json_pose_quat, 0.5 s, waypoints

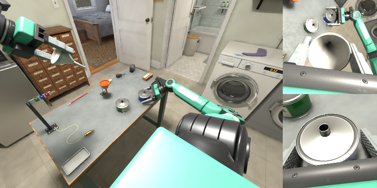R 492 -573 20, 67 60 -43, 67 -74 1, 108. L 552 -205 432, -3 -73 -68, -78 -41 48, 66. Camera 107 -69 597, 47 -59 -66, -78 -63 0
{"right": {"position": [0.492, -0.573, 0.020], "rotation": [0.188, -0.787, -0.306, -0.501], "gripper": 0.108}, "left": {"position": [0.552, -0.205, 0.432], "rotation": [0.368, 0.823, -0.402, 0.160], "gripper": 0.066}}

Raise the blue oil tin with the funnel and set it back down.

{"right": {"position": [0.491, -0.573, 0.021], "gripper": 0.079}, "left": {"gripper": 0.064}}
